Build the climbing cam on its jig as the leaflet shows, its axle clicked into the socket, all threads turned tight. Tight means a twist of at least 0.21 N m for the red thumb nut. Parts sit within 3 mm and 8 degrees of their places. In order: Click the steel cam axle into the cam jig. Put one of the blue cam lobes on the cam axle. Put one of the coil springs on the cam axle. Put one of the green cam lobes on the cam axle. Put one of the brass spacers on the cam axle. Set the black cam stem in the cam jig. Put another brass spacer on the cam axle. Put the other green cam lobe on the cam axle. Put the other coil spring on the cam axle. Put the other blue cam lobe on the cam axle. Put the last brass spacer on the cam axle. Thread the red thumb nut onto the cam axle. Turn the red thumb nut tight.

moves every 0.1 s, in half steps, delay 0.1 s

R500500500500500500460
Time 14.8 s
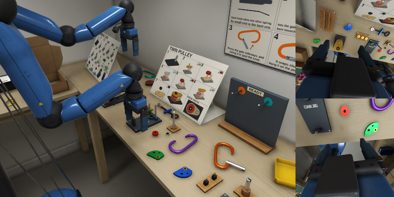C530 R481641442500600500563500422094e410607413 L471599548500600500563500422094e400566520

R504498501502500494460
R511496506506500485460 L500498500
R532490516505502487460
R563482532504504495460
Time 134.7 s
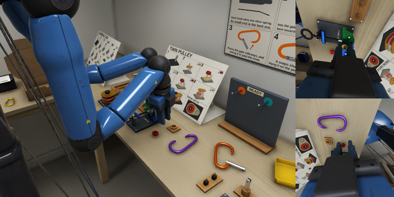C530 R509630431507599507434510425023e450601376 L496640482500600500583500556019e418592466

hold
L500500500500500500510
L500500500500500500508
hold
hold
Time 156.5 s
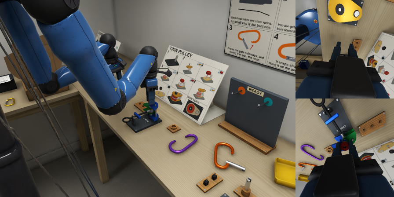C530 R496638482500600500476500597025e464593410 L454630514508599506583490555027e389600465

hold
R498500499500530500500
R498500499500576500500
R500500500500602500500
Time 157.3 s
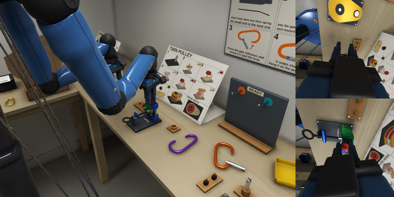C530 R496638482501600500570500572025e464593410 L454630514508599506583490555027e389600465

R500500500501612503500
R498500499502612501500
R497500501500610500500
R499500502499612502500
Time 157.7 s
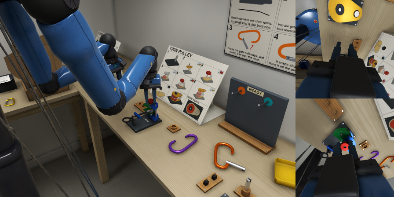C530 R496638482500600500600500495025e464593410 L454630514508599506583490555027e389600465

R500500500502612501500
R498500499502610501500
R499500502500612500500
R499500502502612501500
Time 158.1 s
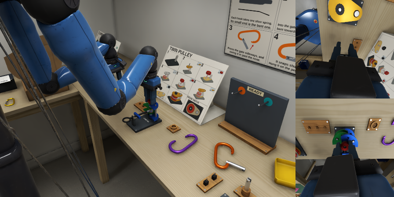C530 R496639482500600500570500429025e464593410 L454630514508599506583490555027e389600465

R500500500502612501500
R500500500502612501500
R500500500502610501500
R499500502502610501500
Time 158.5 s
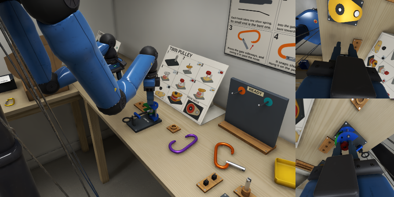C530 R496639482500600500482500402025e464593410 L454630514508599506583490555027e389600465

R499500502502612501500
R500500500502612501500
R500500500502612501500
R499500502500612500500
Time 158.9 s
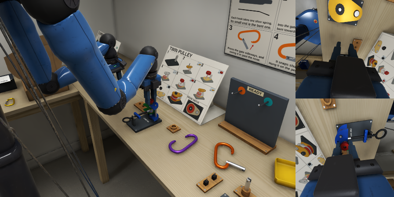C530 R496639482500600500414500449025e464593410 L454630514508599506583490555027e389600465

R497500501500610500500
R498500499502582501500
R500500500500536500500
R500500500500508500500
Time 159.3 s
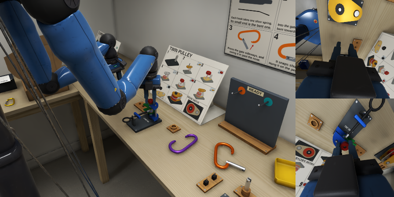C530 R496639482500600500401500514025e464593410 L454630514508599506583490555027e389600465

hold
R500500500500500500510
hold
hold
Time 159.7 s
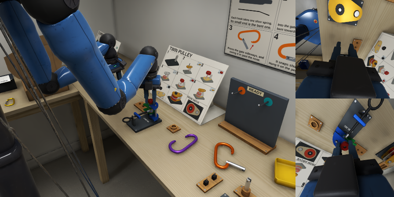C530 R496639482500600500401500515025e464593410 L454630514508599506583490555027e389600465

hold
R498500499
R498500499500470500500
R500498500500426500500
R500498500500398500500
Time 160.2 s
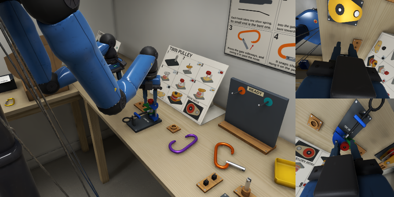C530 R496639482500600500400500506035e464593410 L454630514508599506583490555027e389600465

R500500500500390500500
R500500500500390500500
R500500500502390501500
R500500500502388501500
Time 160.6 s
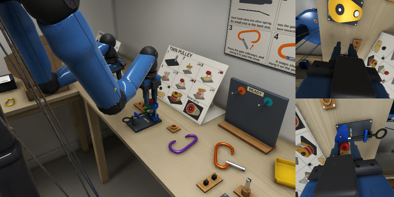C530 R496639482500600499426500432035e464593410 L454630514508599506583490555027e389600465

R500500500501388498500
R500498500501390498500
R498498499500390500500
R500500500498390499500
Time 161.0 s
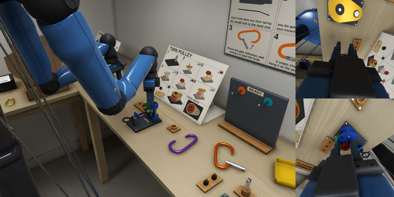C530 R496639482500600500492500400035e464593410 L454630514508599506583490555027e389600465

R500500500498390499500
R500500500500388500500
R500500500500388500500
R501498498500390500500
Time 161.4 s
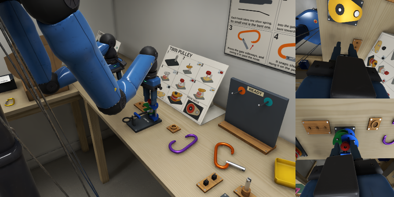C530 R496639482500600500576500435035e464593410 L454630514508599506583490555027e389600465

R498498499500390500500
R498500499500390500500
R500500500500390500500
R500500500501390498500
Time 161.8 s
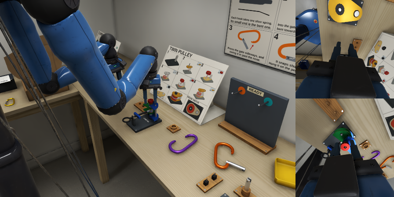C530 R496639482500600500600500503035e464593410 L454630514508599506583490555027e389600465

R500500500501388498500
R500500500500388500500
R500498500500390500500
R500498500500390500500
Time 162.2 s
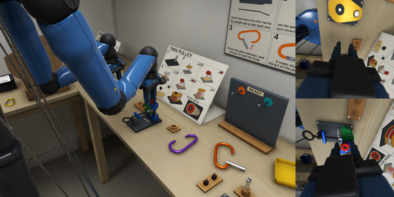C530 R496639482500600500555500584035e464593410 L454630514508599506583490555027e389600465

R500500500500390500500
R500500500500390500500
R501500498501390498465
R501500498501418498500
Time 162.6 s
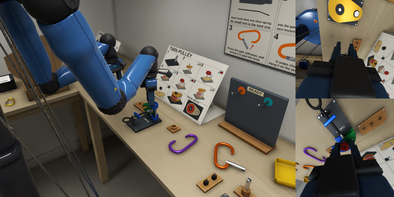C530 R496639482499600500474500597035e464593410 L454630514508599506583490555027e389600465

R498498499500464500500
R498498499500492500500
hold
hold
